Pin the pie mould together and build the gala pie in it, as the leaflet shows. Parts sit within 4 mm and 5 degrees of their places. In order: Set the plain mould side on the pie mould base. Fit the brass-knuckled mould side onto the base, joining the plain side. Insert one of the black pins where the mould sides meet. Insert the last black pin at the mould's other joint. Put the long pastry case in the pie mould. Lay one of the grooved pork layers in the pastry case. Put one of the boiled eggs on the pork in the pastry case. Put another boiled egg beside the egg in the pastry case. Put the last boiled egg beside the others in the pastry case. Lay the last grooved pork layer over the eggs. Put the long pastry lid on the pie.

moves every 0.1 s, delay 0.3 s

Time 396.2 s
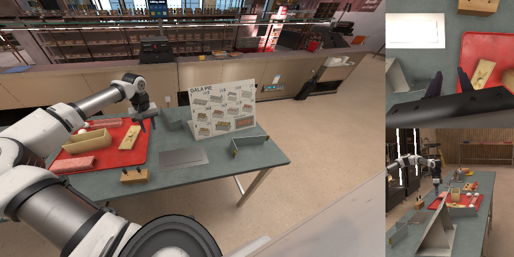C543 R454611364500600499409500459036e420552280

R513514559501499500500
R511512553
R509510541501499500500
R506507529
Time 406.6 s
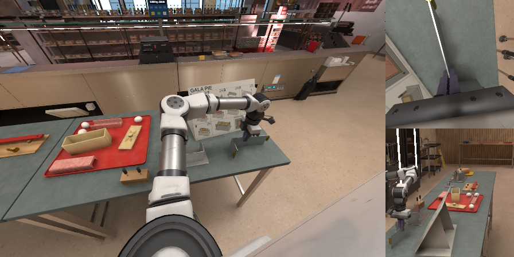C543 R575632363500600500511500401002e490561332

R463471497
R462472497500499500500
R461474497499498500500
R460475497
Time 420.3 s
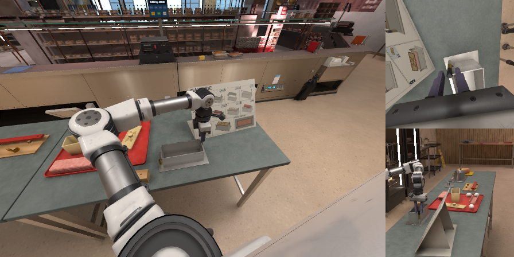C543 R517624359500600500519500402025e441559310

R464485480
R451493473
R445498469
R443501468
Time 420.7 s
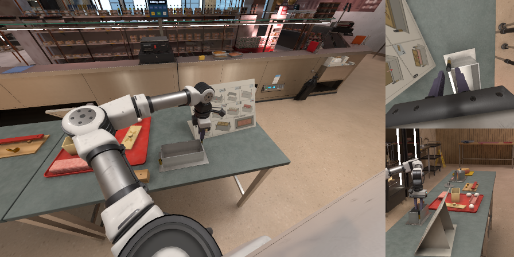C543 R515617357500600500519500402025e439556307

R443502468
R443502468
R443501468
R443501468500499501500
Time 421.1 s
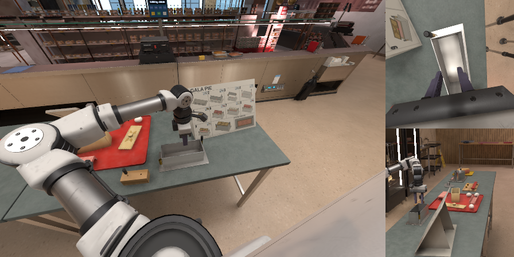C543 R493615346500600501519500402035e423555287

R443501468
R443501468
R444501468
R448501470
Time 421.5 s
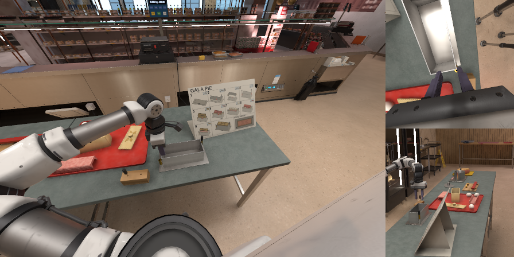C543 R470616333500600501520501402035e412558262

R453501473
R463501479499500501500
R474501486
R487500493
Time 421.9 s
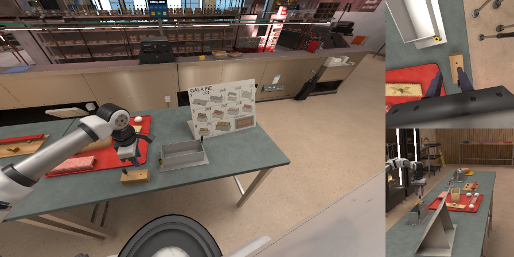C543 R447616320500600501520501402035e410562237

R495500498
hold
hold
R500506501500500500494
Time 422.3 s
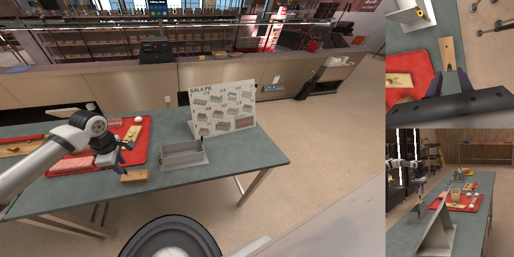C543 R436617313500600500520500402035e411564226

R500512501
R500515501
R500514501500500500496
R500514500e499509501
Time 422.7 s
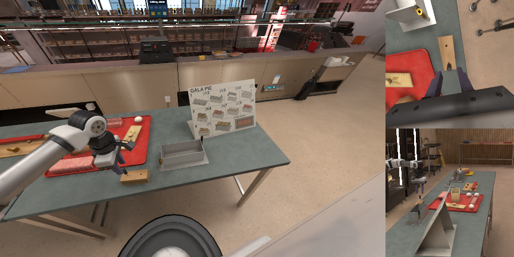C543 R435617314500600500520500402035e411564226

R500512500e499509501
R500507500e499507499
hold
hold
